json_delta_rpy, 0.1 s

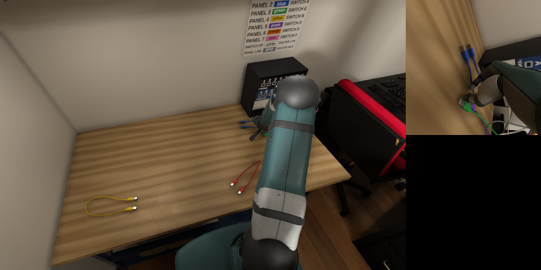R 601 -324 816, 1 -46 -89, 100 3 0, 4, tips 15 33 124, 16 60 125, 6 43 75. Base. Head -15 49. Camera 15 153 1562, 64 -17 -75, -26 -97 0

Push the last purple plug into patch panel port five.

{"arm": {"position": {"x": -3.1, "y": -0.2, "z": -0.1}, "grip": 0.10, "thumb": {"thumb_x": 0.0, "thumb_y": -5.7, "thumb_z": -0.1}, "index": {"index_x": -0.8, "index_y": 5.5, "index_z": 0.7}}}
